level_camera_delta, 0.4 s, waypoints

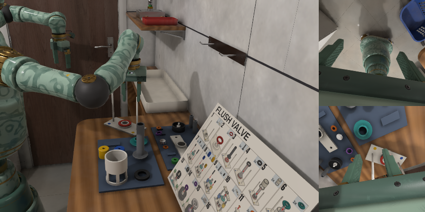R -94 400 974, 0 100 1, -100 0 -3, 42. L -489 393 1398, 0 100 0, 73 0 -68, 110. Base. Camera 594, 1 40 91, 100 -3 0

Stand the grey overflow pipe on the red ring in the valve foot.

R542522376499498500500 L500500500500500500500 B500500500
